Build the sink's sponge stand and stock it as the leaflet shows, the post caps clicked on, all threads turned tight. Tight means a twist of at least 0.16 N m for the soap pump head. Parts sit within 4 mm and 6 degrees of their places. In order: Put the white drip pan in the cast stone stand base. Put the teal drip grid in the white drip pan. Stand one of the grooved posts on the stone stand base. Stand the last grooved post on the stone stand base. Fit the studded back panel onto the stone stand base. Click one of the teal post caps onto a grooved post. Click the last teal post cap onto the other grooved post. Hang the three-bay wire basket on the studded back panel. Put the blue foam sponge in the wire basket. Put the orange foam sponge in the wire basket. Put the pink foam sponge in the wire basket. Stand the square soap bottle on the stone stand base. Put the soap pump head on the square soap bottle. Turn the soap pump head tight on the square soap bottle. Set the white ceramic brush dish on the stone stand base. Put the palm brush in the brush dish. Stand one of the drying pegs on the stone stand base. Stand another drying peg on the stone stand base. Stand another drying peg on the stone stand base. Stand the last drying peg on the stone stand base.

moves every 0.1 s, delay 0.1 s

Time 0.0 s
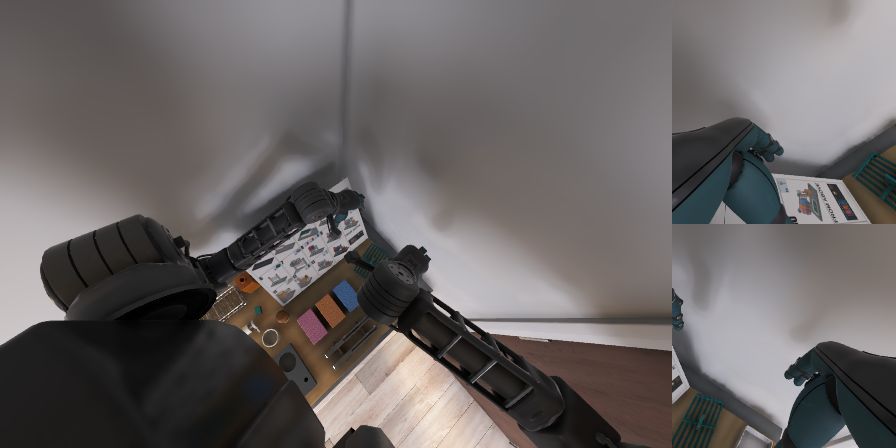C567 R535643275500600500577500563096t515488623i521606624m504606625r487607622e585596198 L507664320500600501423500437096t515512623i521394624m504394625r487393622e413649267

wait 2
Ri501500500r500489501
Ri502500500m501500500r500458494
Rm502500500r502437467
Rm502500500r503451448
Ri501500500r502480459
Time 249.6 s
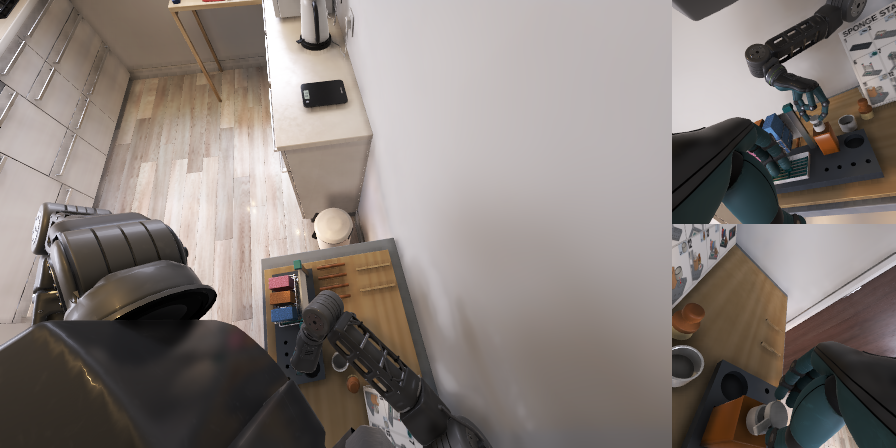C567 R480686233470595506483500402030t515525625i524570625m506570625r490540566e559638195 L417665220520598506418520446052t515487625i523419626m507420625r490460566e372608292

R499500499500504500500t500505499i500496500m500495500
R500500499500509500500t500500499i500501500m500495500
R500500499500515501500t500505499i499499500m500499500
R500500499500524501500t501512497i499496499m500498498r500501498
R499500498500532500500t502515497i499494499m500497498r500500497
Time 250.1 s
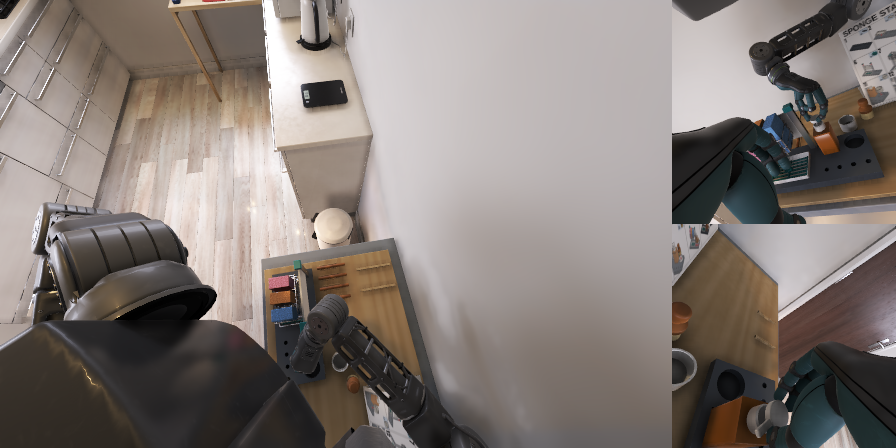C567 R480686233471595510469500405025t515526624i524568625m506565626r490540566e560639191 L417665220520598506418520446052t515487625i523419626m507420625r490460566e372608292

R499500498500537500500t502513497m500495498r500500497
R499500499500537500500i499493498r500500497
R498500499500537500500m500494498r500500497
R497500499500537499500t502514496i499492498r500500497
R498500499500537499500t502512497i499493498r500501497
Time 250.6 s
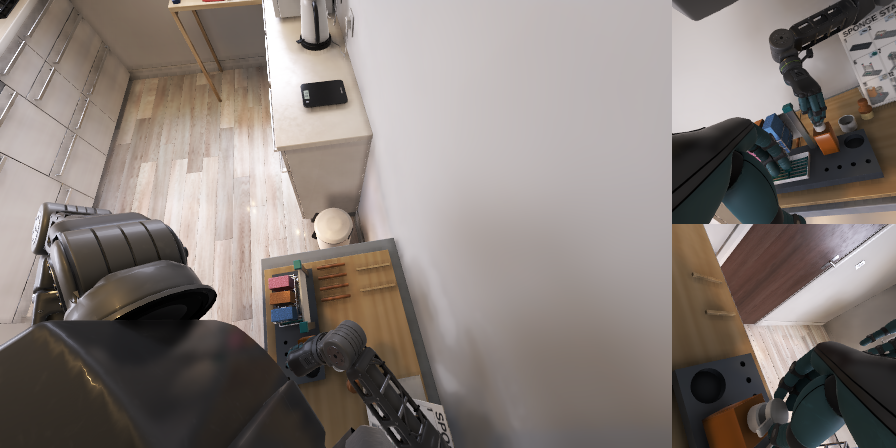C567 R480686234482595525418500442023t514529624i524568625m506565625r490540561e562640169 L417665220520598506418520446052t515487625i523419626m507420625r490460566e372608293

R498501499500536500500t503514496i499492498r500501497e485501456
R498501499501536500500t503516496i499491498m500493498
R497501499501536500500t503517495m499493497r500501498
R497501500500537499500
R498501500500535499500t503512497i499493499m500495498
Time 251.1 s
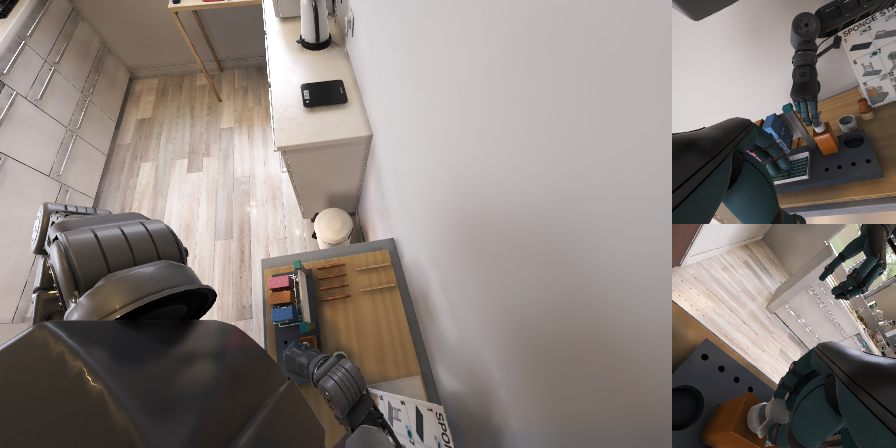C567 R480686234501595530400500505022t514529624i524567625m506565625r490541557e554641147 L417665220520598506418520446052t515487625i523419626m507420625r490460566e372608293

R498501500500523500500t501504499i500498500m501499500r500500501
R499502500500511500500t500499500i500501500m501502501r500499501
R500502500500505499500t500497500i500503500m500503500
R499500499500503499500t500496500i500505500m500505500
R500494500t501492500i500508500m500507500r500499504
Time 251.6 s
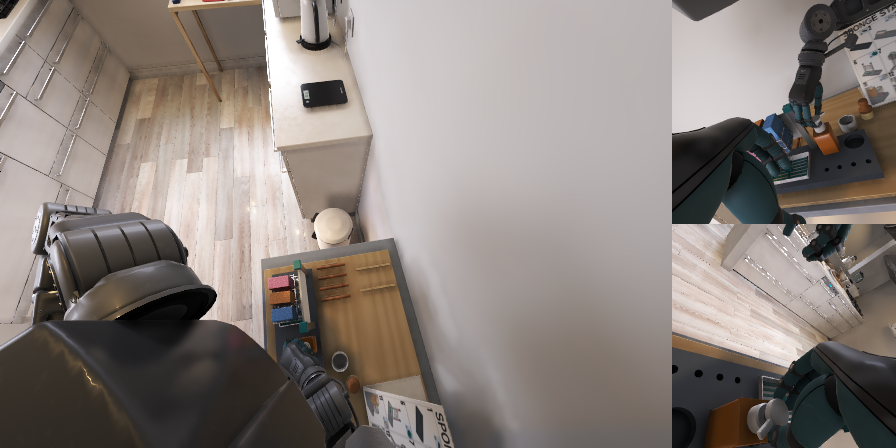C567 R479686233513595527409500541026t514527624i524569626m507567625r490541557e543640136 L417665220520598506418520446052t515487625i523419626m507420625r490460566e372608292

R500489501500497500500t502492500i499503500r500499506
R501490500500480500500t501496500r500499506
R502494500500461500500r500500504e538501538
R505497501500452500500t500501500r500500503e541500551
R503498501500449501500e534500557
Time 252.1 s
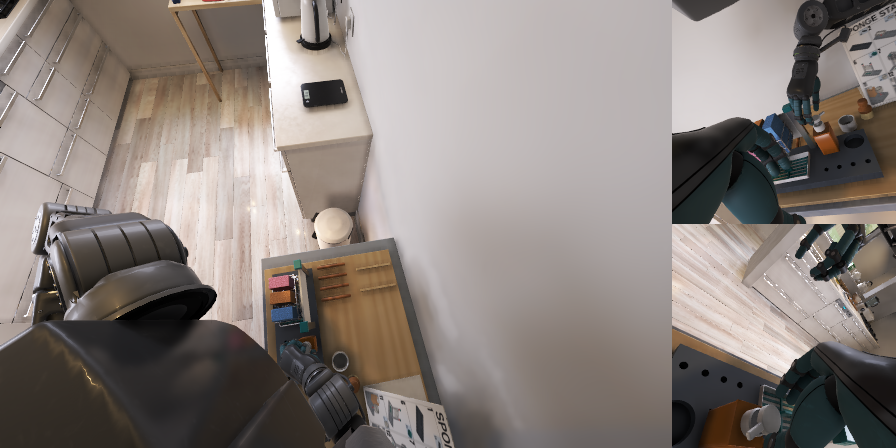C567 R479683233506595530401501516040t515519624i524574626m507574625r490540564e551641144 L417665220520598506418520446052t515487625i523419626m507420625r490460566e372608293

R503500500499449501500
R503500501499452501500
R502500501499469501500
hold
hold
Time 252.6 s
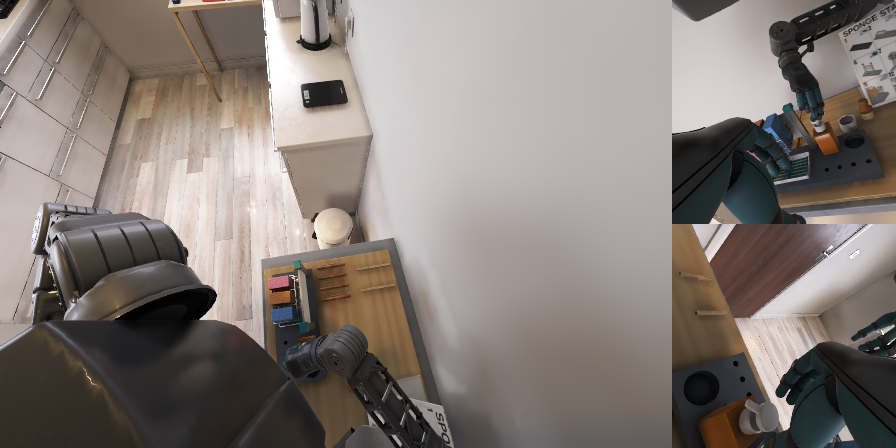C567 R480682234482595525420501440039t515520624i523574626m507574625r490540566e562640171 L417665221520598506418520446052t515487625i523419626m507420625r490460566e372608292

hold
hold
R500500501500485500500
R500501501500471500500
R501500504501466500500
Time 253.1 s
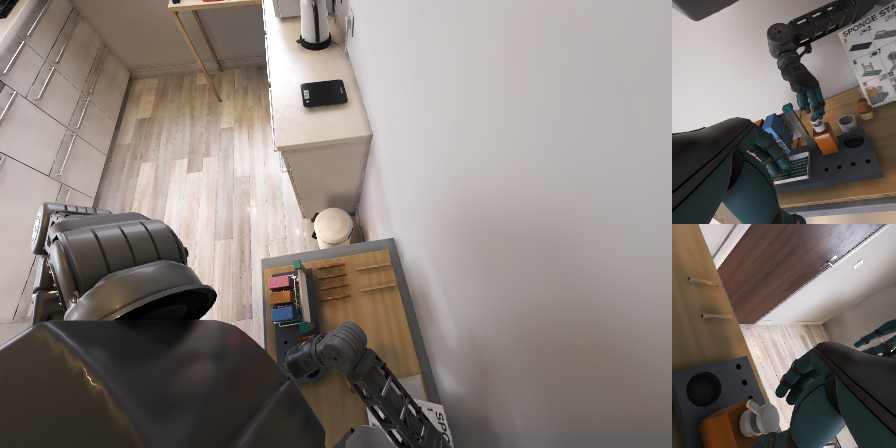C567 R480682233480595523426500433039t515520624i523574626m507574625r490540566e563640174 L417665220520598506418520446052t515487625i523419626m507420625r490460566e372608293

R501500502500466500500
R501500501500466500500
R501501502500469500500t500505500i500494500m500495500
R501507501500480500500
R500512500t500505500i500494500m500495500
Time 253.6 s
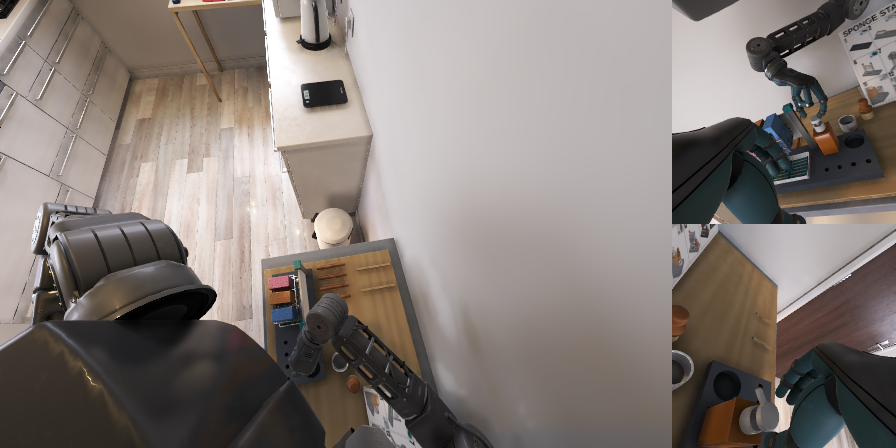C567 R480682234470595508478501402037t515521624i523572626m507573625r490540566e561637195 L417665220520598506418520446052t515487625i523419626m507420625r490460566e372608292

R500510499500501499500t500504500i500494500m500495500
R500504500500504499500t500504500i500494500m500495500
R500500500500504500500t500499500i500499500m500495500
R500500500500504500500m500495500
R500501500500509500500t501506499i500495499m500498499
